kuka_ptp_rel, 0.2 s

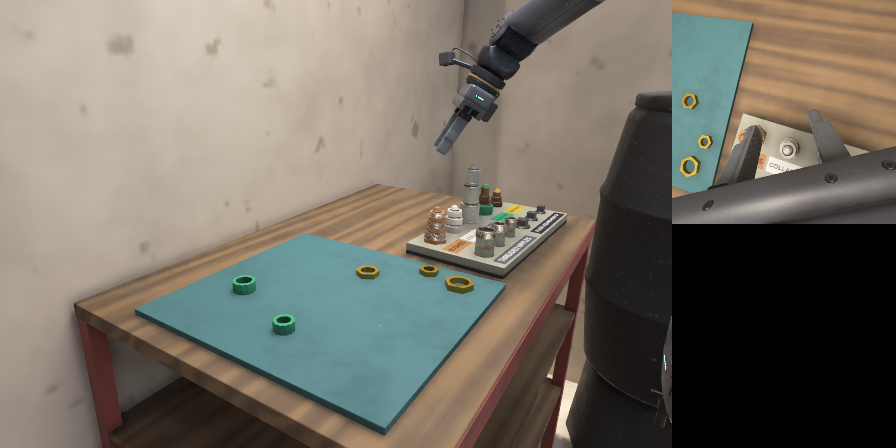R joints 35 43 71 33 56 100, 583 -249 1011, 44 24 -87, 48 -88 0, 50. Torso joints 530. Base. Camera 204 628 1168, 55 -77 -32, -81 -59 0

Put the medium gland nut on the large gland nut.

PTP_REL {A1 -5.05, A2 -1.26, A3 3.06, A4 -0.26, A5 -3.85, A6 3.46}
